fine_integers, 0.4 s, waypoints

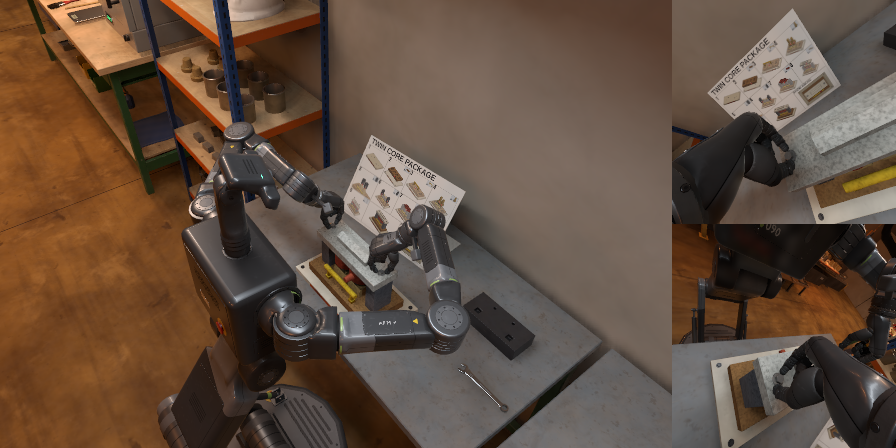R 374 -73 1057, 0 1 -100, -73 68 0, 7, tips 14 32 125, 15 64 125, 6 43 68, -10 41 61, -21 40 55. L 364 164 1058, 0 -1 -100, -99 -12 0, 5, tips 14 -33 124, 15 -62 125, 7 -43 68, -10 -40 61, -21 -39 55. Base. Camera -285 -828 2185, 40 60 -69, 83 -56 0
37448,-7310,105692,-12492,28764,85,675,1409,3177,12481,1514,6387,12490,642,4318,6827,-1000,4086,6062,-2111,3999,5504,36436,16387,105810,23469,-20803,124,522,1422,-3259,12396,1541,-6229,12484,658,-4333,6832,-1015,-4019,6096,-2108,-3939,5497,0,0,0

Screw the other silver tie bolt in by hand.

37506,-7373,105643,-14093,28016,-73,0,1573,4044,12207,1581,5808,12332,603,4345,7154,-1008,4055,6355,-2102,3909,5755,36555,16347,105784,24581,-19530,33,521,1484,-3074,12427,1548,-5795,12516,598,-4386,7478,-1029,-3991,6637,-2059,-3895,5922,3,-7,-3
